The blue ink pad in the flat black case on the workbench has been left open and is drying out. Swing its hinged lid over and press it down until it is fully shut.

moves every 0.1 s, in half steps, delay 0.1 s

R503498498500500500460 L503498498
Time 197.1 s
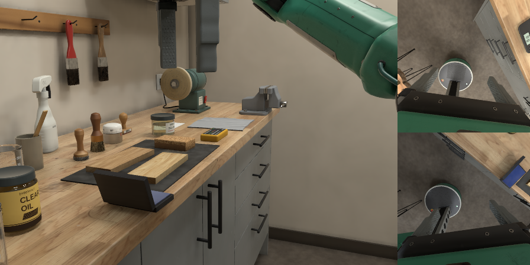C513 R494507362500600499460501592110e541472440 L482502258500600500461500592110e541487197

R495498507500506500460
R482500521500518500460
R466504542500528500460
R453512559500532500460e507520512
R442524569501534502460e515510510
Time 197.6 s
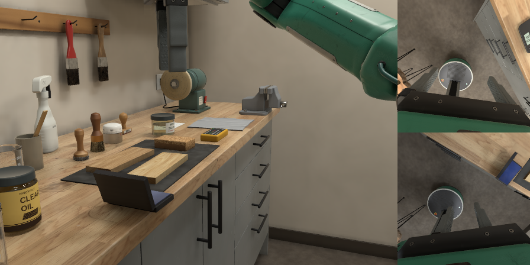C513 R488508369500600499474501597034e541475442 L482502258500600500461500592110e541487197

R438534574501536502474e520498507
R436544575501536502500e511508508
R439554571501536502500
R445570565503536501500
R449578561503536501500
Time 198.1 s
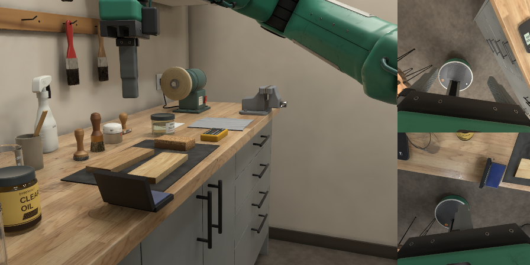C513 R470522389500600499510501600000e543482445 L482502258500600500461500592110e541487197

R458582548501536502500
R470580537501536502500
R481568527503532501500e494512501
R489550518501526502500
R495526507501516502500
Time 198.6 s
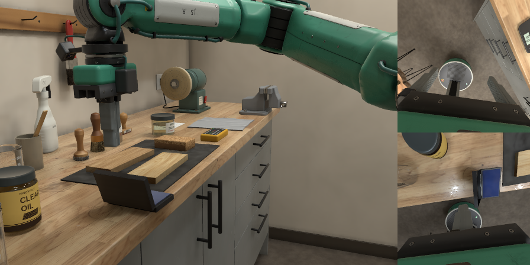C513 R462542399500600500539500592000e542488447 L482502258500600500461500592110e541487197

R501510502
hold
hold
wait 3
R506494499
hold
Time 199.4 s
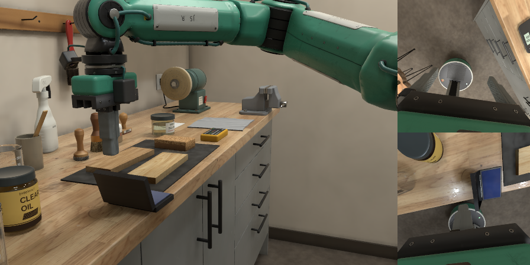C513 R461543399500600500541500591000e542488447 L482502258500600500461500592110e541487197

R504496500500502500500
hold
R503498498
R502500499
R497512506
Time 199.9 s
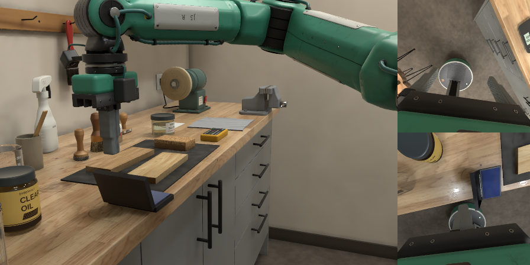C513 R462543399500600500542500591000e542488447 L482502258500600500461500592110e541487197

R491528512
R491544512
R495554507
R499552503
R503542501
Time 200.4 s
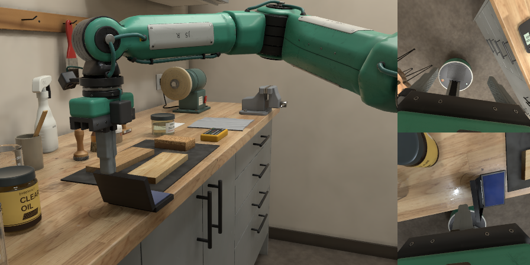C513 R459554401500600500542500591000e541491447 L482502258500600500461500592110e541487197

R507528508500498500500
R511516516
R513500523
R517490527
R519486533
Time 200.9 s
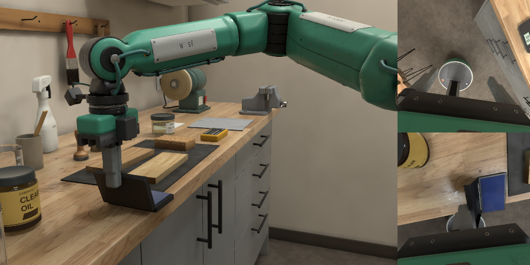C513 R461559405500600500541500591000e543489447 L482502258500600500461500592110e541487197

R520488537
R520494539
R520500537
R519506535
R518512531
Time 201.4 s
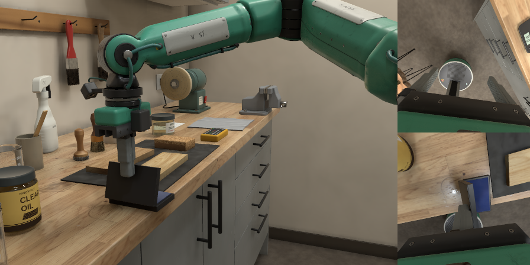C513 R466558415500600500541500591000e550481447 L482502258500600500461500592110e541487197

R517516530
R515522526
R514524524
R512526521
R511524515
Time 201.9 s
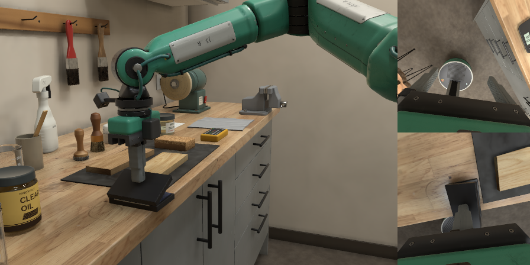C513 R469564423500600500541500591000e554479448 L482502258500600500461500592110e541487197

R507522508
R505518504
R503516501
R504512500
R504514500
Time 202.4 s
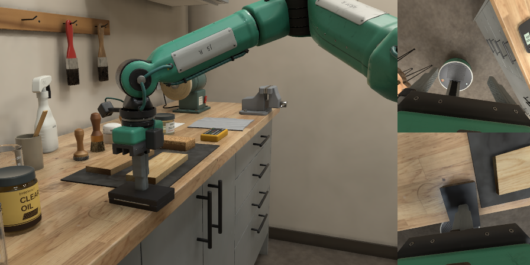C513 R470569424500600500541500591000e554479448 L482502258500600500461500592110e541487197

R504514500500500500500 L501500502
hold
hold
hold
R504496500
R504474500499500498540
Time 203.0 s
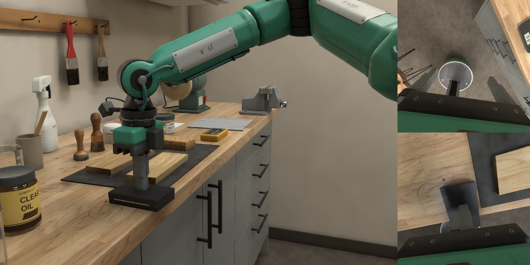C513 R470569424499600500541500591000e554479448 L482502258500600500461500592110e541487198

R503442498500500500540
R505420497500500500540
R505412497500500500540
R503418498500500500540
R502430499500500500540
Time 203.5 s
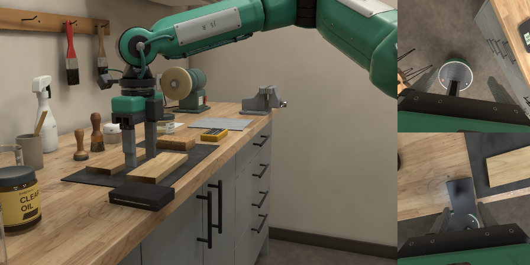C513 R470552424500600500541500591071e558475447 L482502258500600500461500592110e541487197

R502448499500500500529
R502472499
hold
hold
hold
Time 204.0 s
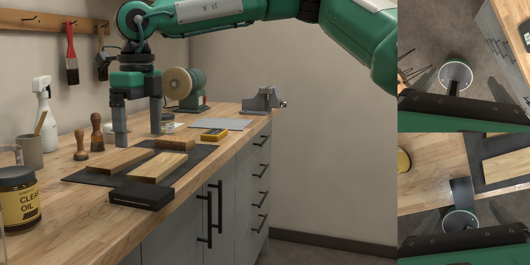C513 R470543425500600500541500591109e560473446 L482502258500600500461500592110e541487197

hold
hold
hold
hold
hold
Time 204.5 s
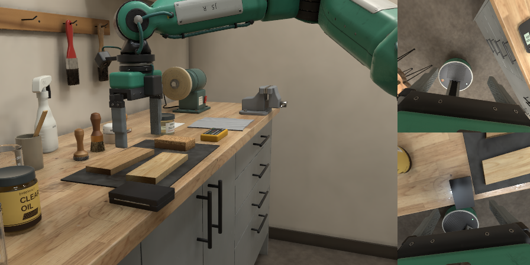C513 R470544425500600500541500591109e560473446 L482502258500600500461500592110e541487197

hold
hold
hold
hold
hold
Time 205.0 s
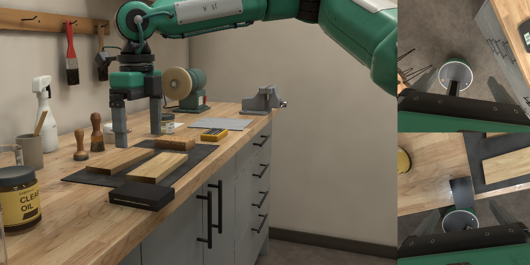C513 R470544425500600500541500591109e560473446 L482502258500600500461500592110e541487197

done
